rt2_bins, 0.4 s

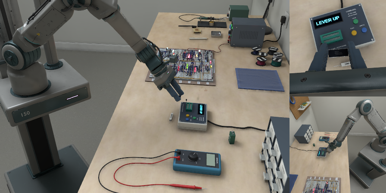R 453 483 103, 53 36 -77, 55 -84 -1, 35. Camera 1233 -214 771, -70 47 -54, 57 82 -2

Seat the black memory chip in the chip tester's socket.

0 127 139 125 129 128 160 186
